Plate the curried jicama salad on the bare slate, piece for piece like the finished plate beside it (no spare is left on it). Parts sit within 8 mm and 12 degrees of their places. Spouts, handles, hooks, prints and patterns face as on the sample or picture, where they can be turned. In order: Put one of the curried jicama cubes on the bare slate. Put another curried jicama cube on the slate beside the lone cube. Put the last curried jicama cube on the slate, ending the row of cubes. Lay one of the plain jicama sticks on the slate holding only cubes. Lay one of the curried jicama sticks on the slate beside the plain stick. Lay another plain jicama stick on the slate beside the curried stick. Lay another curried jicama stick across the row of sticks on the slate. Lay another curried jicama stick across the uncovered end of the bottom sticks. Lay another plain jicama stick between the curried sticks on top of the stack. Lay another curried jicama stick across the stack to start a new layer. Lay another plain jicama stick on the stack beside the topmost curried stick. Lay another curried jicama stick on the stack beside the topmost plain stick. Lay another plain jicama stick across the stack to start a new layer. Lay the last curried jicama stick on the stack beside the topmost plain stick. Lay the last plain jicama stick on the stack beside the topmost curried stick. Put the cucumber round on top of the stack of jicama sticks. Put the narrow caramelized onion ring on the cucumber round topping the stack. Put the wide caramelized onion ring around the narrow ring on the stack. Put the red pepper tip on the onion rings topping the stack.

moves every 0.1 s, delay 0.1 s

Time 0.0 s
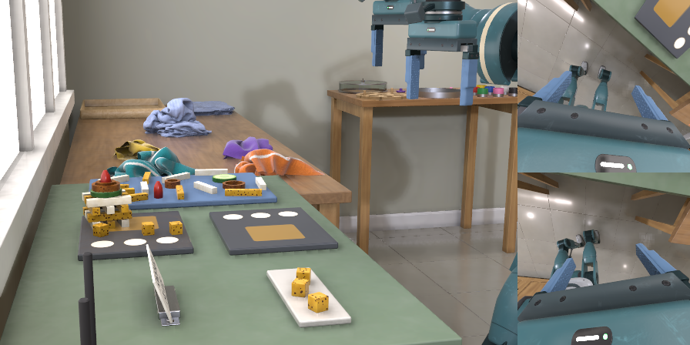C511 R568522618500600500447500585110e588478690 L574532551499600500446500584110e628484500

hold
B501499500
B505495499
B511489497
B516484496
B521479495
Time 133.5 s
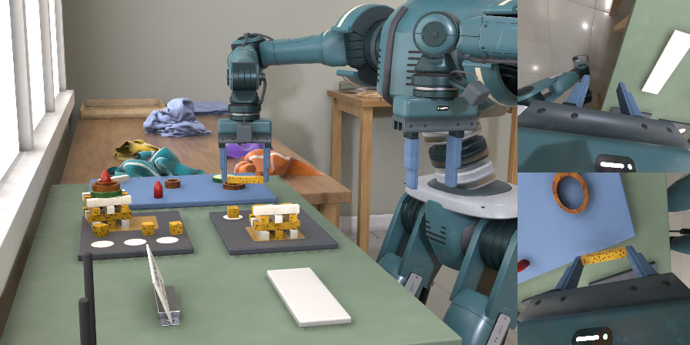C511 R492581621500600500600500503077e491519696 L562559507500600500402500479050e633509481

R509489456500496499500e479499454
R510491455500497499500e482500452
R510493455500497500500e485499452
R510493455500496500500e488497453
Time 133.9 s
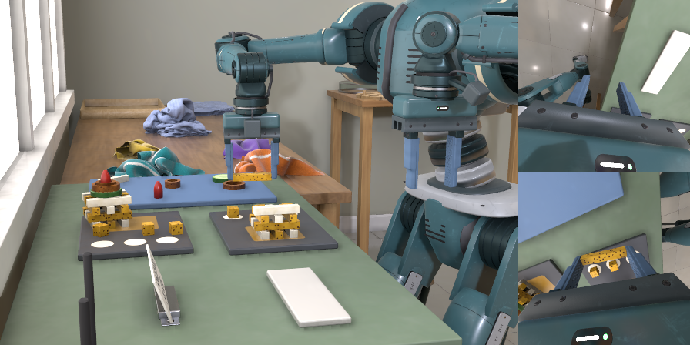C511 R496577602500600500600500508077e483518676 L562559507500600500402500479050e633508481

R510493455500496500500e492498452
R510492455499496500500
R510493455499496500500
R509494455500497500500
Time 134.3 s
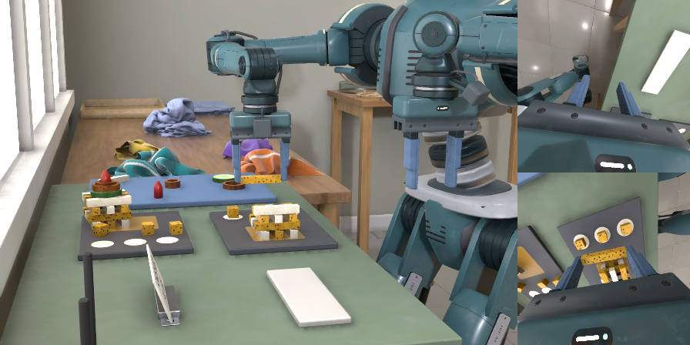C511 R501574582500600500599500514077e481518655 L562559507500600500402500479050e633508481

R509496456500497500500
R509499458499496500500
R508503466499496500500
R505508478
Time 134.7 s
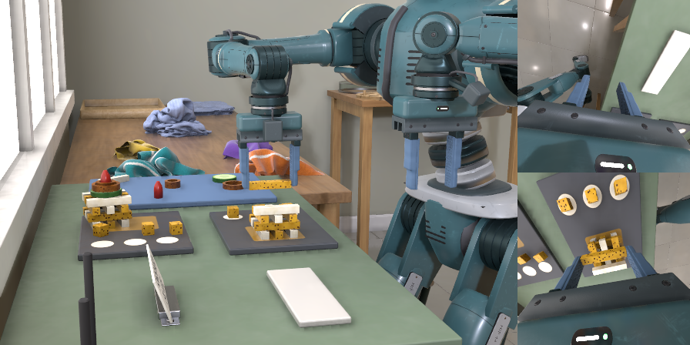C511 R504573565500600500598499519077e484518637 L562559507500600500402500479050e633508481

R502508488499499501500
R501505495499499501500
R500503499500499500500
hold
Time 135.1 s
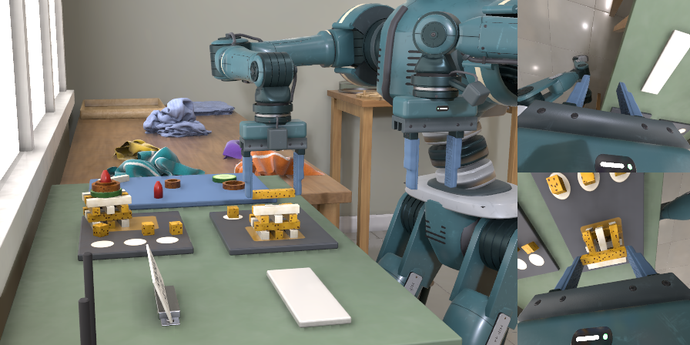C511 R505576562500600500598500520077e485519634 L562559507500600500402500479050e633508481

hold
hold
R501509500
R501517500499501500500
R500515500
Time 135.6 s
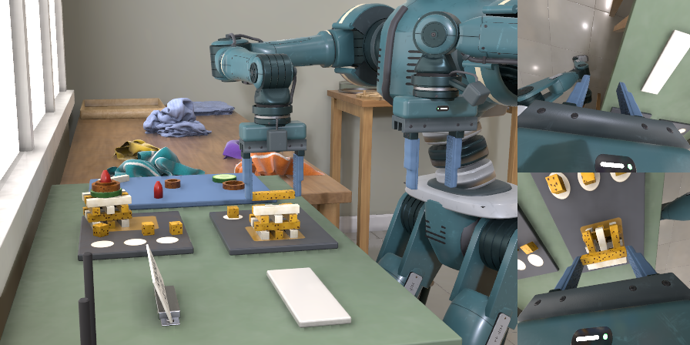C511 R505579562500600500598500520077e485521634 L562559507500600500402500479050e633508481

R500507500
hold
hold
R500501501501500500515
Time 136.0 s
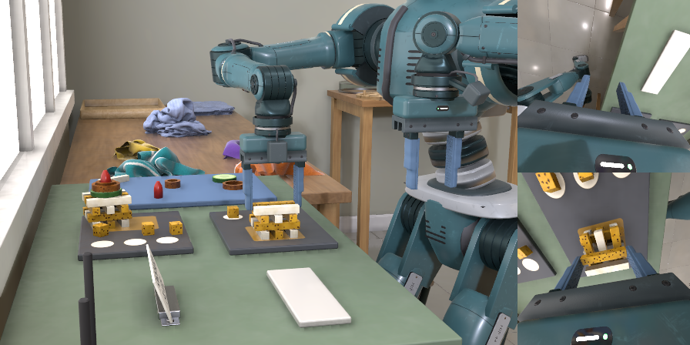C511 R505581561500600499598500520077e485522635 L562559507500600500402500479050e633508481

hold
hold
hold
R500494500
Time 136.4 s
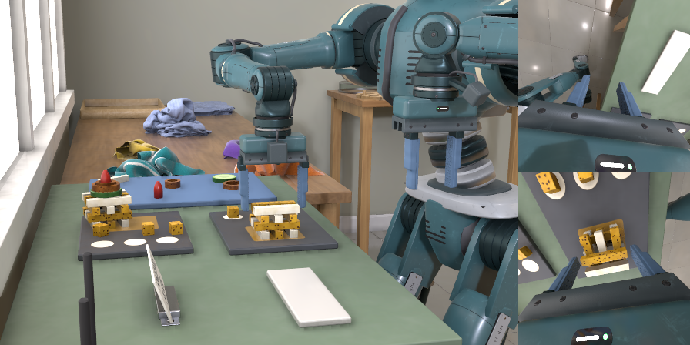C511 R505581562500600500598500520092e485522634 L562559507500600500402500479050e633508481

R499485501
R491480509500498500500
R480482522500496500500
R470489532500494500500
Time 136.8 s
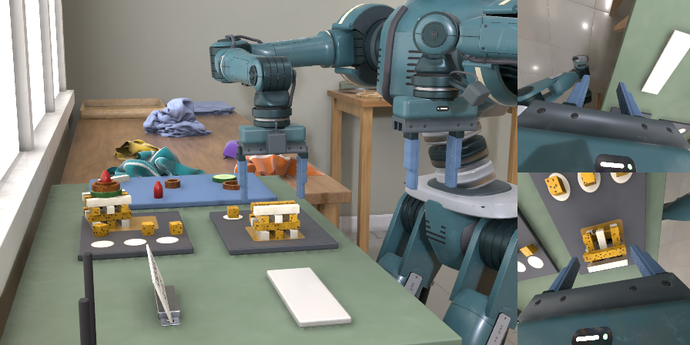C511 R502575564500600500598500522092e483518640 L562559506500600500402500479050e633508481

R466495537499494500500
R464500539500494500500
R464502539500494500500
R465503539500493500500
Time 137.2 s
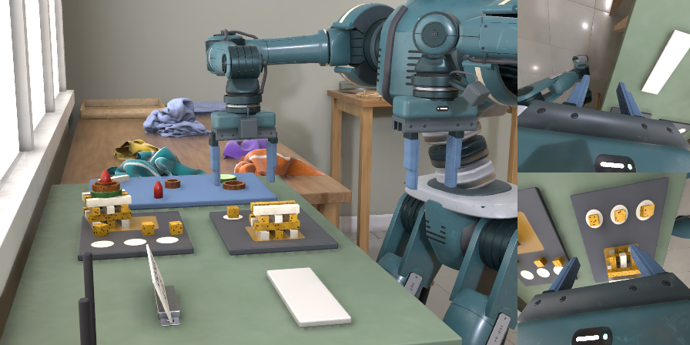C511 R488574581500600500595500530092e481517658 L562559507500600500402500479050e633508481

R465503538500493500500
R464504538500494500500
R464504538500494500500
R464504539501494501500
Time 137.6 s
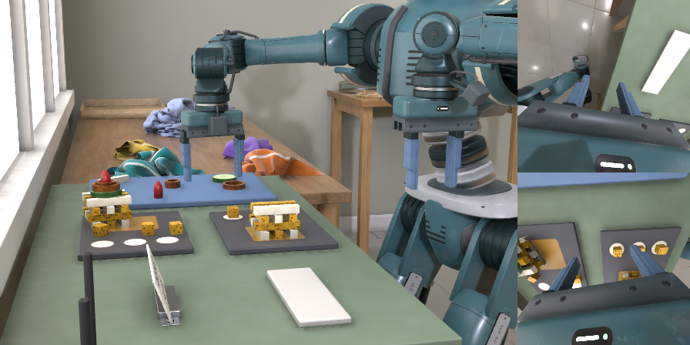C511 R472575597500600499592500539092e483518674 L562559507500600500402500479050e633508481

R464503539501494501500
R464503539500494500500e507497524
R464503538500494500500e507497521
R464503538500494501500e507497519
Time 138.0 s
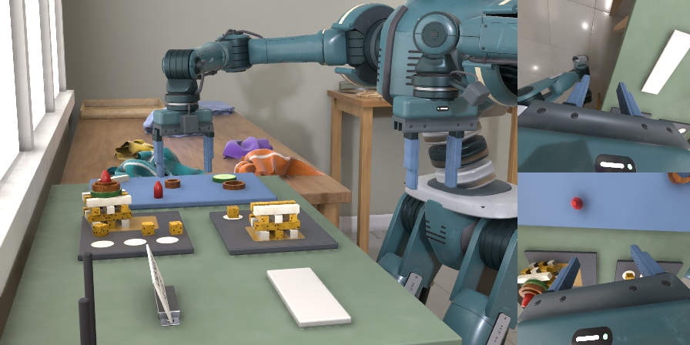C511 R457576614500600500588500548092e486517685 L562559507500600500402500479050e633509481

R465504538500493501500
R464504539500493500500
R464503539500494500500
R464503539500494501500
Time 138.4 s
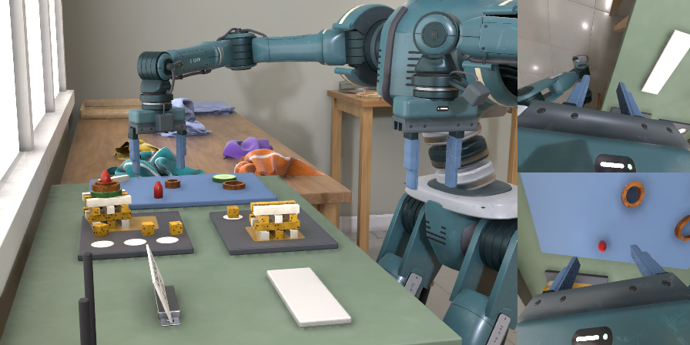C511 R441578631501600500583500556092e488517691 L562559507500600500402500479050e633509481

R464503538500493501500
R464504538500493501500
R464505538500494501500
R466507536500494501500
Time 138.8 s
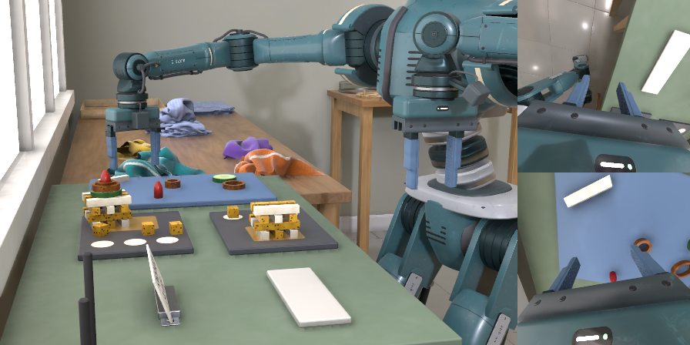C511 R426579648500600499577500564092e488518690 L562559507500600500402500479050e633509481

R470509532501494500500
R477512524501494500500
R485513515500495501500
R492510508500496501500
